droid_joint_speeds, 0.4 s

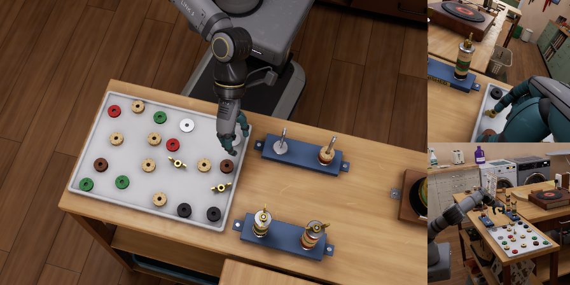R joints 42 58 97 105 -89 58 85, 514 225 111, 2 37 -93, 100 -6 0, 24, tips 13 14 104, 13 64 105, 5 37 62. Torso joints 472. Base. Camera 920 394 1107, -35 -20 -92, -45 89 -2

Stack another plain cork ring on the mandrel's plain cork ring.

[0.14, 0.24, -0.29, -0.05, -0.21, -0.28, -0.17, 0.71, 0.000, 0.000, 0.000, 0.000, 0.000, 0.000, 0.000, 0.000, 0.000, 0.001, 0.000, 0.000, 0.000]
